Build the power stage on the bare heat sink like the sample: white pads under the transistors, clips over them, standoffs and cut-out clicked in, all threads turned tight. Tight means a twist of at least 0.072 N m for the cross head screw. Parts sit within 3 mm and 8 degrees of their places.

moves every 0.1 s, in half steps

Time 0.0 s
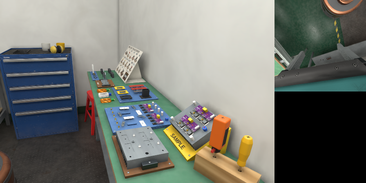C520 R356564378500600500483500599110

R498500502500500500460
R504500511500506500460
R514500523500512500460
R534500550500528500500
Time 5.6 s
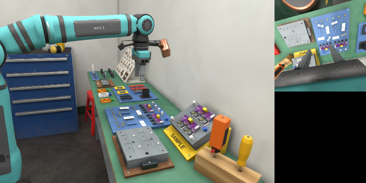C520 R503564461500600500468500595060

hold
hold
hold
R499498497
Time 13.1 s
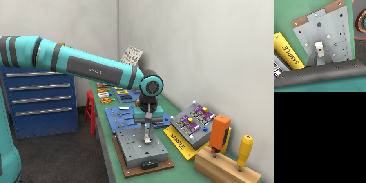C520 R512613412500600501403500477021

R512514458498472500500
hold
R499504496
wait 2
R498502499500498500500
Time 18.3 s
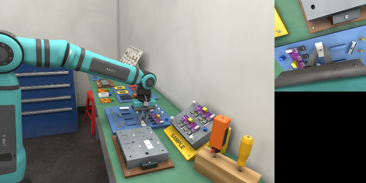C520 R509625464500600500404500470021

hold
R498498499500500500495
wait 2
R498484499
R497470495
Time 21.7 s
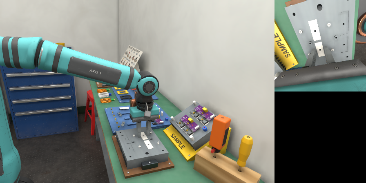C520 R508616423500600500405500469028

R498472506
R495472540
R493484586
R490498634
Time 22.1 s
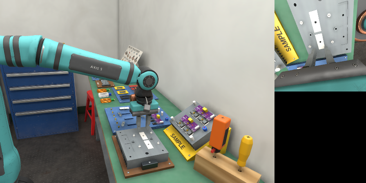C520 R508613432500600500405500469028

R489506661
R487510675
R486512678502502501500
R485512680
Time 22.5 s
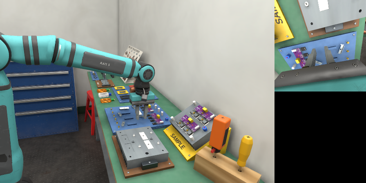C520 R506614457500600499405500469028

R484512678
R487512666
R488514643
R491518600
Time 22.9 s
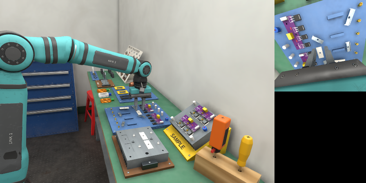C520 R504617488500600499405500470028

R494520559
R497514524
hold
R497500501
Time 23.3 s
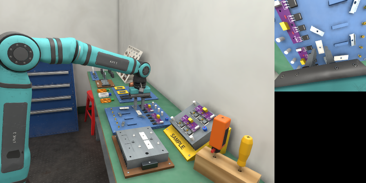C520 R504620493500600500405500470028

hold
hold
R500514500
R500528500
R500532500
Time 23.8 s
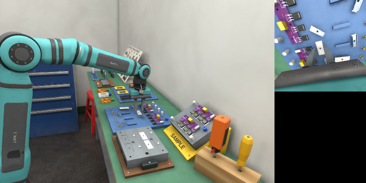C520 R504622493500600500405500470028

R498522499
hold
R496502499500498500489
hold
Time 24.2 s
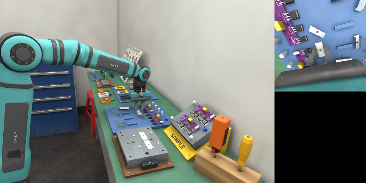C520 R504625493500600500405500469021

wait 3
R498500499500500500495
hold
hold
R498486499
R498472493
R494464462
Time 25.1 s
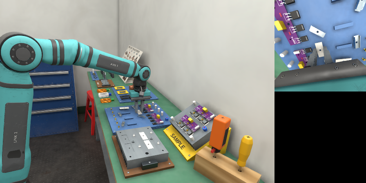C520 R504624493500600500405500469021

R490464423
R484470381
R482470355
R481474340
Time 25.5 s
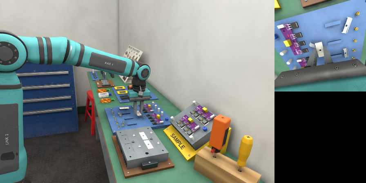C520 R503619480500600501405500469021

R480474336
R481474334
R481474334
R479474333
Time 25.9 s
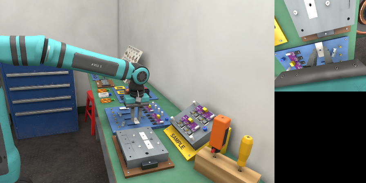C520 R500615452500600501405500469021

R479478333
R479484333
R480492338
R484500351
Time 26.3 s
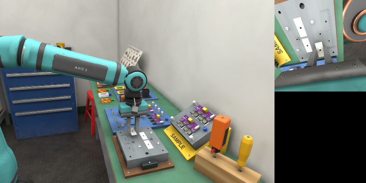C520 R496612421500600501405500469021

R485506373
R489514412
R493518449
R496514480
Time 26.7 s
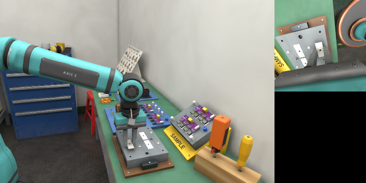C520 R494613404500600501405500469021

R498506493
R499500497
hold
hold
R498502499
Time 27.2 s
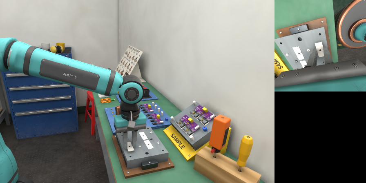C520 R495615403500600500405500469021

R498506499
R498506499
R498504499500500500510
R498500499500500500507
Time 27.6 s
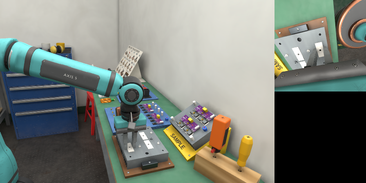C520 R495616403500600500405500469021

hold
hold
hold
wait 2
R498486499
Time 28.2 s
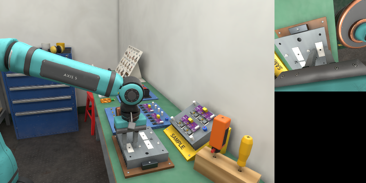C520 R495616403500600500405500469028

R496472507500504500500
R493468542500520500500
R488476584500542500500
R483488630500562500500
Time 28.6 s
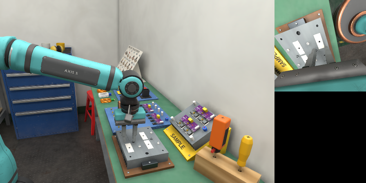C520 R494612411500600500401500483028

R480496657500576500500
R477500673500584500500
R477504678502586498500
R475506678502586498500
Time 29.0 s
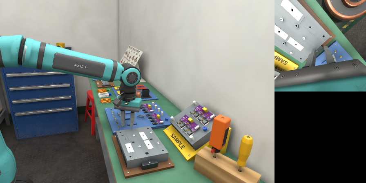C520 R491612436500600499403500525028

R476506680502586500500
R476506679503588501500
R476506680503588501500
R475508679502588499500
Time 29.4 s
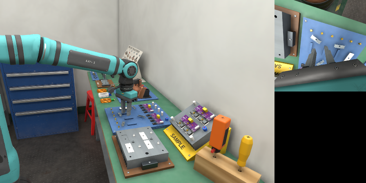C520 R487614470500600499432500574028

R475506676501586499500
R479508663503578500500
R481510641503568499500
R485514599502548501500
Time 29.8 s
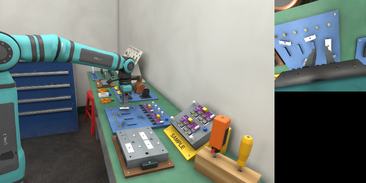C520 R484615497500600499471501596028

R490518558502530501500
R495514526
hold
hold
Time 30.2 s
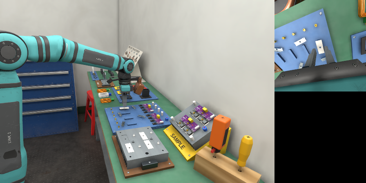C520 R483618502500600500480500598028

hold
R498498498
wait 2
R498514498
R498528498
R498532498
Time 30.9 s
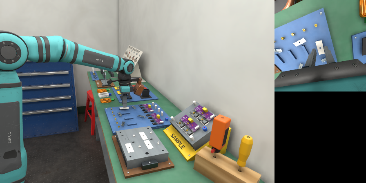C520 R483620502500600500480500598028

R498522500
hold
R498500500500500500489
hold
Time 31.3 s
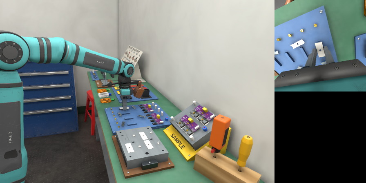C520 R483623502500600500480500598021

hold
hold
R498498498500500500495
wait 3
R498484500
R499472494500504498500
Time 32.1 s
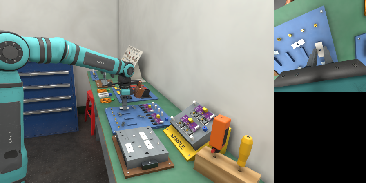C520 R483623502499600500480500598021

R503466458500520498500
R505470413500542500500
R509476368500564500500
R511480340500578500500
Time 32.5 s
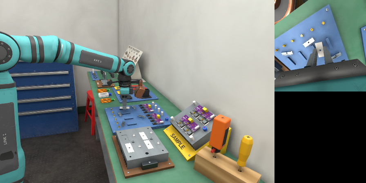C520 R484618491500600501500499600021

R513484326498586500500
R513486319498588500500
R513486320498588499500
R512486319497588499500
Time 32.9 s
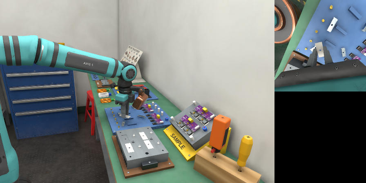C520 R486616461500600501549499587021

R512484320497588499500
R512486322496586501500
R513488335497580500500
R509492357497570500500
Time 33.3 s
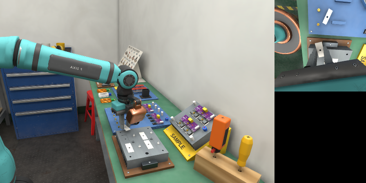C520 R489613431500600501585500553021

R506502398497550501500
R503512439497530501500
R500514472
R500508489498504499500
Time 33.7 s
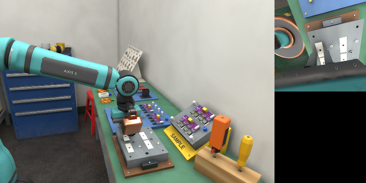C520 R490615418500600500595500531021

hold
hold
hold
R498500499
R498504499
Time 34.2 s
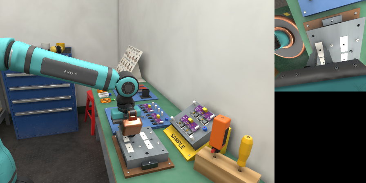C520 R490615417500600500595500531021

hold
R499502497500500500510
R499498497500500500507
hold
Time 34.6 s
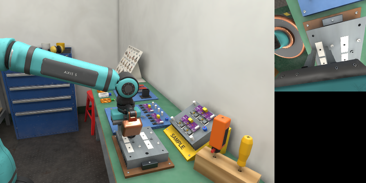C520 R490616417500600500595500531028

hold
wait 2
R498484499
R500472506
R511470537
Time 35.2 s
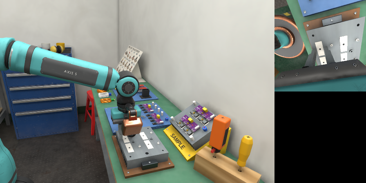C520 R490614417500600500595500531028

R523478577
R537490617
R547498644500500500492
R551502658
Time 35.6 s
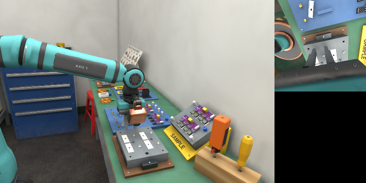C520 R495612434500600499595500531020

R551504664
R551504666
R551504666
R553504665
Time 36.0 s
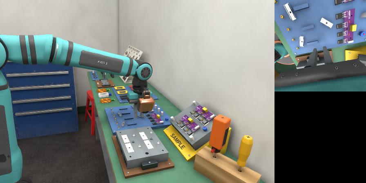C520 R505613462500600499595501531020

R553504665
R553504665
R550504662
R546504648
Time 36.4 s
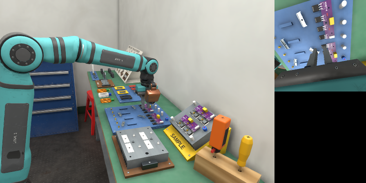C520 R514614490500600499595501531020

R540506627
R528512589
R515518551
R504514520
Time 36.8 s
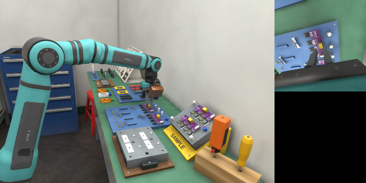C520 R520616508500600499595501531020

hold
hold
hold
R498512499
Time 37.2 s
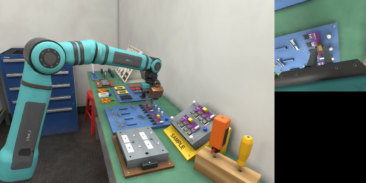C520 R520617509500600500595500531020

R498524499
R498528499
R498520499
hold
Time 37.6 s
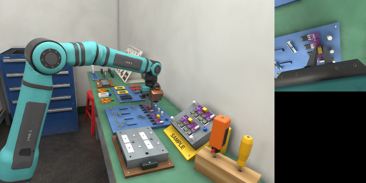C520 R520622509500600500595500531020

R498502499500500500489
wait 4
R496498499500500500496
hold
hold
R498498499
R498494499
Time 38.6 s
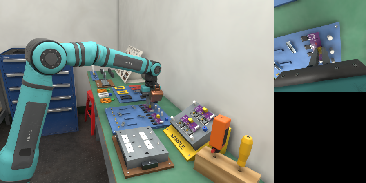C520 R520622509500600500595500531012

R498484499
R498470493
R497464463
R497466425
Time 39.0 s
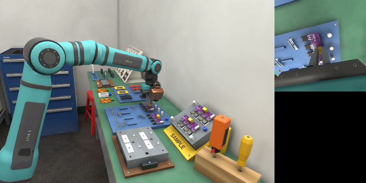C520 R520618506500600500595501531012

R499470382
R499472356
R499472342
R499474337
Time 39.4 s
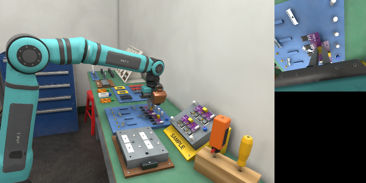C520 R520614485500600500595500531012

R499476336
R499476336
R499476336
R497476337
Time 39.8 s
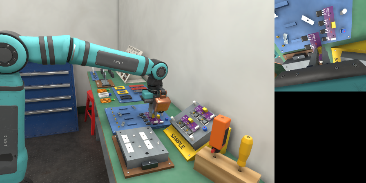C520 R520610454500600501595500531012

R497480335
R498484339
R499490355
R499496375
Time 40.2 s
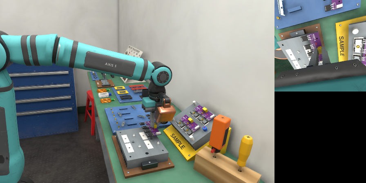C520 R520608428500600501595500531012

R498504415
R497512451
R498512480
hold
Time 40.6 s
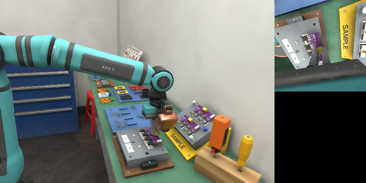C520 R520610419500600500595501531012

hold
hold
R498500499
R498504499
R498510499
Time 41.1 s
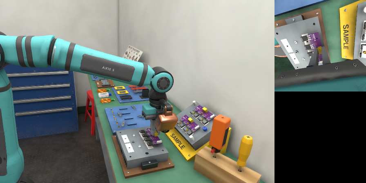C520 R520611419500600500595501531012

R498512499
R498510499
R498506499
hold
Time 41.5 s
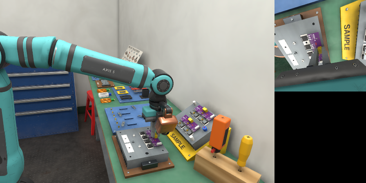C520 R520613419500600500595501531012

hold
hold
R498498499501500498510
R498498499501500498507
hold
